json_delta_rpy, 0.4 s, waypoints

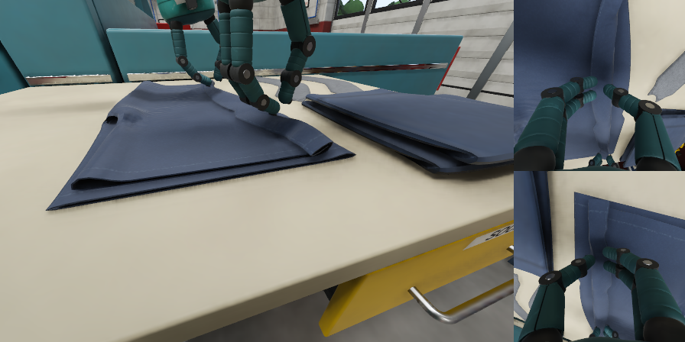R 397 104 855, 19 -12 -97, -81 55 -22, 11, tips 0 -15 145, 12 13 146, -12 13 146. L 523 283 854, 16 -14 -98, 73 -65 22, 8, tips 0 14 143, 12 -11 145, -12 -11 145. Base. Head 23 34. Camera 174 34 905, 76 32 -56, 39 -92 0

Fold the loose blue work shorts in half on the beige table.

{"right": {"position": {"x": -6.9, "y": 5.0, "z": -5.2}, "rotation": {"roll": 1.6, "pitch": 2.4, "yaw": 0.0}, "grip": 0.11, "thumb": {"thumb_x": 0.0, "thumb_y": -1.6, "thumb_z": 0.8}, "index": {"index_x": 0.0, "index_y": 2.0, "index_z": 0.9}, "middle": {"middle_x": 0.0, "middle_y": 2.0, "middle_z": 1.0}}, "left": {"position": {"x": -8.6, "y": 3.0, "z": -4.7}, "rotation": {"roll": 2.1, "pitch": 2.3, "yaw": 1.0}, "grip": 0.04, "thumb": {"thumb_x": 0.0, "thumb_y": 2.2, "thumb_z": 2.0}, "index": {"index_x": 0.0, "index_y": -3.7, "index_z": 1.7}, "middle": {"middle_x": 0.0, "middle_y": -3.5, "middle_z": 1.7}}, "base": {"forward": 0.0, "left": -0.1, "turn_left": 0.0}}
